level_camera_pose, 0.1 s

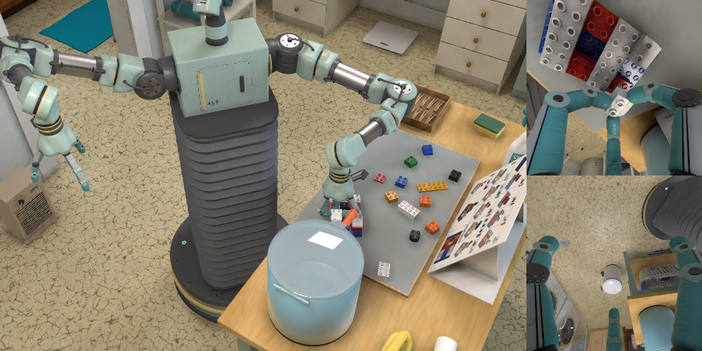R -526 1087 1049, 0 100 0, 96 0 28, 142, tips 0 -82 147, 71 41 147, -71 41 147. L 201 1350 1116, 1 100 -6, 85 -4 -52, 25, tips 0 26 133, 10 -6 132, -21 -13 132. Base. Camera 1426, -1 73 69, 100 1 0
R369772512500600500596500528142t500500500i500500500m500500500 L550838529501600494585496448025t500500500i500500500m500500500 B500500500

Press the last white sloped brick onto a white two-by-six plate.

L550839529500600496585498448010t500494497i498501499m506507496
